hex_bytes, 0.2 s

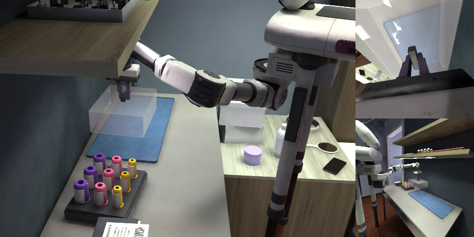R -177 540 1207, 1 99 16, -99 -1 14, 18. Base. Camera 1555, 1 46 89, 100 -3 0

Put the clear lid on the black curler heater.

AB87C377D82181A832E8B800800800
